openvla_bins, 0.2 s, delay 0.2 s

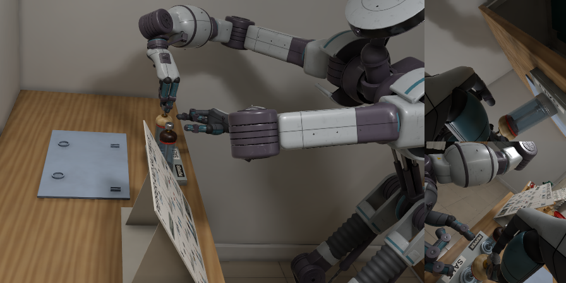R -147 -116 1687, -14 90 42, 34 44 -83, 9, tips 22 39 153, 23 80 155, 9 56 79. L -85 -63 1733, -94 2 -34, 31 43 -85, 43, tips 22 -14 153, 22 -101 155, 8 -54 93. Base. Camera 809, 13 -90 -42

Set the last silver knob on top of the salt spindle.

127 132 130 128 128 128 0 128 128 128 128 128 128 128 128 128 128 128 128 128 128 128 92 128 128 128 128 128 128 128 128 128 128 128 128
